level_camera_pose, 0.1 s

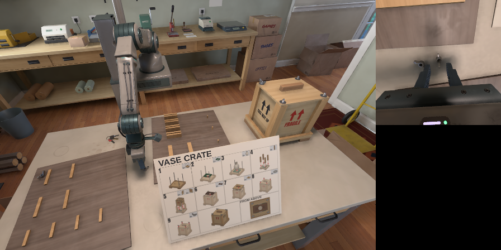R -218 631 482, -2 100 0, 21 0 -98, 34. Base. Camera 687, -2 66 76, 100 3 0
R446658370498600500521500402034 B500500500

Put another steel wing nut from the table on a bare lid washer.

R446659370498600500521500402034
